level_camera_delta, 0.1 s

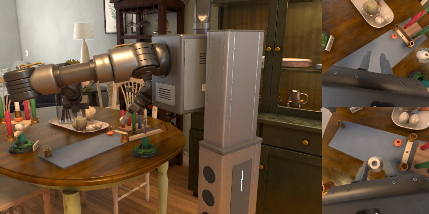R -191 390 1342, -66 75 5, 7 -1 100, 40. L -388 340 1266, -6 77 64, 100 0 10, 28. Base. Camera 525, 0 23 97, 100 0 0

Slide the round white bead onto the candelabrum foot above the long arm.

R535467465500477499491 L500500500 B500500500
